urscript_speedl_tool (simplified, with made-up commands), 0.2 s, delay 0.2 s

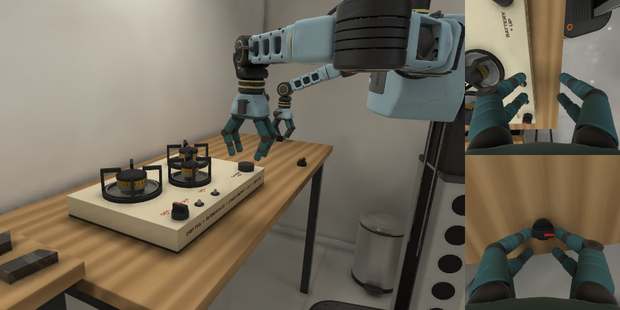R 252 336 1540, 0 100 0, -81 0 59, 31, tips 18 -22 131, 19 24 131, -19 24 131, -19 -24 131. L 44 199 732, 0 100 1, 87 0 -49, 49, tips 19 32 131, 19 -32 131, -19 -32 131, -19 32 131. Base. Camera 361, 1 28 96, 100 -3 0

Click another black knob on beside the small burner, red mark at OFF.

right: speedl(in_tool([0.000, 0.000, 0.000, 0.00, 0.00, 0.00]), a=5)
right: rq_move(229)
right: set_thumb([0.000, 0.047, -0.028])
right: set_index([0.000, -0.085, -0.045])
right: set_middle([0.000, -0.080, -0.042])
right: set_ring([0.000, 0.083, -0.043])
left: speedl(in_tool([-0.001, 0.001, 0.000, 0.00, 0.00, 0.00]), a=5)
left: rq_move(143)
left: set_thumb([0.000, 0.000, 0.000])
left: set_index([0.000, 0.000, 0.000])
left: set_middle([0.000, 0.000, 0.000])
left: set_ring([0.000, 0.000, 0.000])
set_base([0.000, 0.000, 0.00])
